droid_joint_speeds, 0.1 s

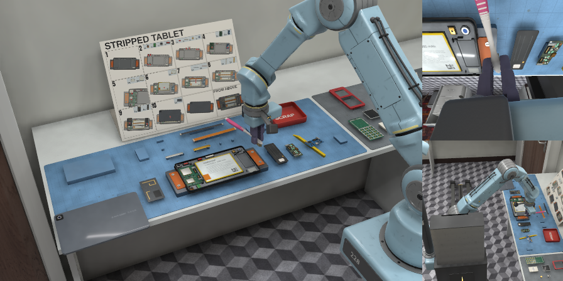R joints 79 42 10 105 -22 44 3, 215 -474 65, -1 6 -100, -98 -21 0, 10. Torso joints 517. Base. Camera 740 480 877, -30 -74 -60, -92 39 -2

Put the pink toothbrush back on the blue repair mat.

[0.29, 0.12, 0.23, -0.24, -0.40, 0.21, -1.15, 1.00, 0.000, 0.000, 0.000, 0.00]
